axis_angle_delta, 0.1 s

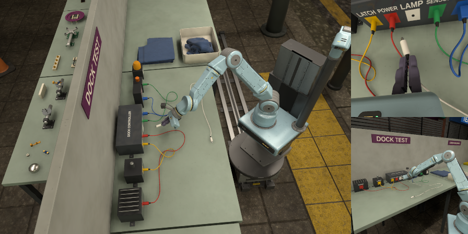R 662 -263 82, 70 -34 -63, -45 -89 -1, 4. Base. Camera 1162 559 1297, -37 -52 -77, -78 62 -5

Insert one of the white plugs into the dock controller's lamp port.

position: 2.5 -2.2 -2.1; rotation: 0.02 0.10 -0.99 11.1; gripper: 0.0
base: 0.0 0.0 0.0
